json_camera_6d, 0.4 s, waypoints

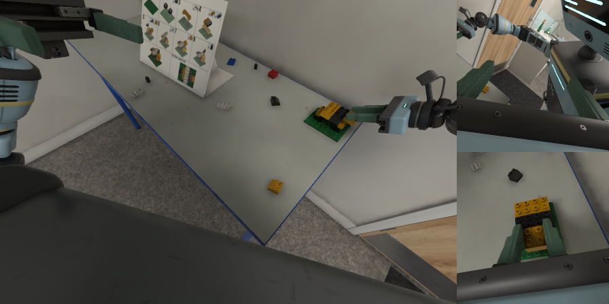R 376 -116 507, -59 -21 78, 71 -59 37, 30. L -155 -133 192, 91 38 -16, -37 56 -74, 110. Base. Camera 452, 0 -54 -84
{"right": {"position": [0.376, -0.116, 0.507], "rotation": [-0.387, -0.777, -0.497, 0.712, -0.594, 0.374], "gripper": 0.030}, "left": {"position": [-0.155, -0.133, 0.192], "rotation": [0.195, -0.736, -0.648, -0.368, 0.558, -0.744], "gripper": 0.110}, "base": [0.000, 0.000, 0.000]}

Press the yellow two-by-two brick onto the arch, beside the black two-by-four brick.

{"right": {"position": [0.376, -0.115, 0.511], "rotation": [-0.388, -0.776, -0.497, 0.712, -0.594, 0.373], "gripper": 0.000}, "left": {"position": [-0.155, -0.132, 0.192], "rotation": [0.195, -0.736, -0.648, -0.368, 0.558, -0.744], "gripper": 0.110}, "base": [0.000, 0.000, 0.000]}
